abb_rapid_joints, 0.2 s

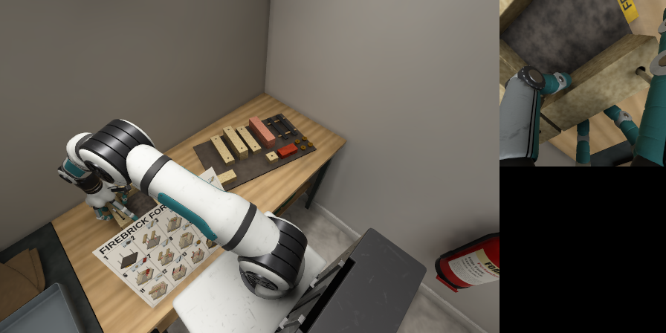R joints -20 58 73 0 48 -70, 669 225 85, -1 0 -100, 0 100 0, 58, tips 0 -36 147, 113 -36 129, 21 30 147, -21 30 146, -113 -36 129. Torso joints 781. Base. Camera -3 136 899, 43 -43 -79, -70 -71 0
MoveAbsJ [-20.2,58.5,73.4,-0.1,48.4,-69.6], vmax, fine, tool0;
g_MoveTo 57.6;
Set_thumb [0.0,-36.5,146.7];
Set_index [112.6,-36.3,129.3];
Set_middle [21.5,30.2,146.7];
Set_ring [-21.1,30.2,146.4];
Set_little [-112.5,-36.1,129.4];
Set_torso [781.1];
Set_base [0.0,0.0,0.0];

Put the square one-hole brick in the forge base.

MoveAbsJ [-20.2,57.7,73.6,-0.1,48.9,-69.6], vmax, fine, tool0;
g_MoveTo 58.3;
Set_thumb [0.0,-37.2,146.7];
Set_index [113.2,-36.2,129.2];
Set_middle [21.9,30.3,146.7];
Set_ring [-21.9,30.3,146.4];
Set_little [-112.5,-37.1,129.4];
Set_base [-0.1,0.0,0.0];
